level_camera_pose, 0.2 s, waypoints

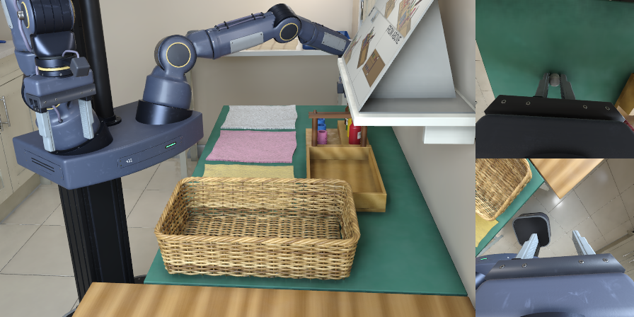R -321 334 920, 0 100 0, -67 0 -74, 70. L 376 596 1797, 5 100 0, -13 1 -99, 22. Base. Camera 611, -1 39 92, 100 4 0
R420584480500600500433500426070 L594649699505600500487501401022 B500500500

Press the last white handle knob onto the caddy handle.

L594649699505600500487501401000
